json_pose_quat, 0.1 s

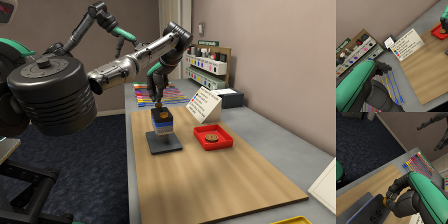R 561 63 962, 1 0 -100, -36 93 0, 2, tips 15 39 123, 23 56 124, 6 56 124, -10 40 65, -21 39 58. L 489 325 1067, 0 0 -100, -100 0 0, 96, tips 15 12 123, 21 -106 124, 4 -106 125, -12 -107 122, -28 -104 102. Camera 472 -537 1165, 19 90 -39, 98 -22 -3
{"right": {"position": [0.561, 0.063, 0.962], "rotation": [0.003, -0.182, 0.983, 0.002], "gripper": 0.002, "thumb": [0.015, 0.039, 0.123], "index": [0.023, 0.056, 0.124], "middle": [0.006, 0.056, 0.124], "ring": [-0.010, 0.040, 0.065], "little": [-0.021, 0.039, 0.058]}, "left": {"position": [0.489, 0.325, 1.067], "rotation": [0.000, 0.707, -0.707, -0.001], "gripper": 0.096, "thumb": [0.015, 0.012, 0.123], "index": [0.021, -0.106, 0.124], "middle": [0.004, -0.106, 0.125], "ring": [-0.012, -0.107, 0.122], "little": [-0.028, -0.104, 0.102]}}

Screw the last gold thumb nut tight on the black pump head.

{"right": {"position": [0.561, 0.062, 0.958], "rotation": [0.004, -0.322, 0.947, -0.001], "gripper": 0.000, "thumb": [0.015, 0.038, 0.123], "middle": [0.006, 0.056, 0.125]}, "left": {"rotation": [0.001, 0.707, -0.707, 0.000]}}
